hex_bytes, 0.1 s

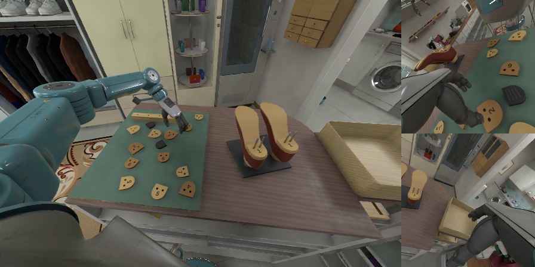R 500 108 71, 0 100 0, 45 0 89, 96, tips 15 -12 123, 21 106 124, 4 106 125. L -117 442 489, 0 100 0, -88 0 47, 66, tips 15 -6 124, 24 -87 126, 7 -87 125. Base. Head 27 45. Camera 511, 0 70 71, 100 0 0

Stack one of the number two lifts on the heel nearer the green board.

80080080080080080000080080080080080080080080080080685181380E803811506800800800800800800800800800800800800800800
